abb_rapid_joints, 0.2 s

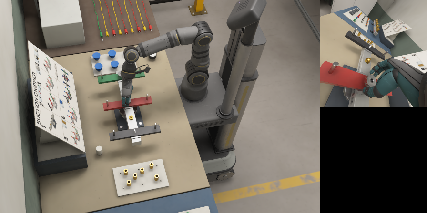R joints 8 -4 11 109 37 60 -73, 419 124 942, 0 -1 -100, 46 89 -1, 36, tips 12 15 104, 20 64 106, 6 64 106. Torso joints 390. Base. Camera 602 1211 2491, -17 -54 -82, -97 23 5
MoveAbsJ [7.6,-4.4,11.3,108.6,37.1,60.3,-73.2], vmax, fine, tool0;
g_MoveTo 36.4;
Set_thumb [12.3,15.2,104.4];
Set_index [20.3,64.1,105.6];
Set_middle [5.7,64.3,105.7];
Set_torso [389.9];
Set_base [0.0,0.0,0.0];

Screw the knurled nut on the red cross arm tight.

MoveAbsJ [7.0,8.5,10.7,94.3,36.2,80.6,-98.7], vmax, fine, tool0;
g_MoveTo 36.3;
Set_thumb [12.4,14.8,104.5];
Set_index [20.2,64.8,105.6];
Set_middle [5.7,63.3,105.7];
